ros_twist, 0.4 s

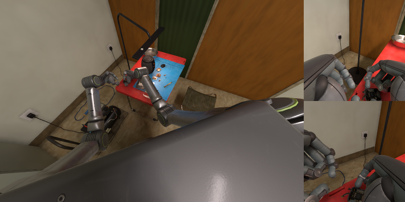R 743 0 4, 3 55 -84, 100 -4 0, 18, tips 21 31 128, 20 79 130, 8 54 74, -12 51 67, -26 50 61. L 730 41 47, 5 -57 -82, -100 -9 0, 7, tips 21 -38 128, 21 -74 130, 7 -52 88, -12 -48 79, -25 -46 71. Camera 119 -23 654, 49 -18 -85, -33 -94 0

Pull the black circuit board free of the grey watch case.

right_twist: {linear: {x: 0.000, y: 0.001, z: -0.004}, angular: {x: 0.00, y: 0.00, z: 0.00}}
right_gripper: {position: 0.003}
right_thumb: {thumb_x: 0.000, thumb_y: 0.000, thumb_z: 0.000}
right_index: {index_x: 0.000, index_y: 0.000, index_z: 0.000}
right_middle: {middle_x: 0.000, middle_y: 0.000, middle_z: 0.003}
right_ring: {ring_x: 0.000, ring_y: 0.000, ring_z: 0.000}
right_little: {little_x: 0.000, little_y: 0.000, little_z: 0.000}
left_twist: {linear: {x: 0.004, y: -0.038, z: -0.062}, angular: {x: 0.00, y: 0.00, z: 0.00}}
left_gripper: {position: 0.007}
left_thumb: {thumb_x: 0.000, thumb_y: 0.000, thumb_z: 0.000}
left_index: {index_x: 0.000, index_y: 0.000, index_z: 0.000}
left_middle: {middle_x: 0.000, middle_y: 0.000, middle_z: 0.000}
left_ring: {ring_x: 0.000, ring_y: 0.000, ring_z: 0.000}
left_little: {little_x: 0.000, little_y: 0.000, little_z: 0.000}
